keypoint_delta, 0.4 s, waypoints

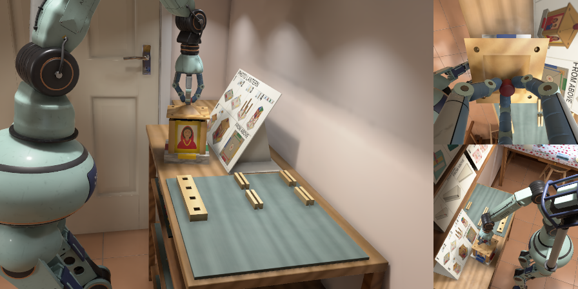R -75 329 1282, 0 100 0, 90 0 -43, 17, tips 0 -15 145, 17 9 146, -14 7 145. Base. Camera 533, 2 35 94, 100 -6 0

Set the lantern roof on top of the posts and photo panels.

R501511500513500493487500506t499518490i474486483m523487484
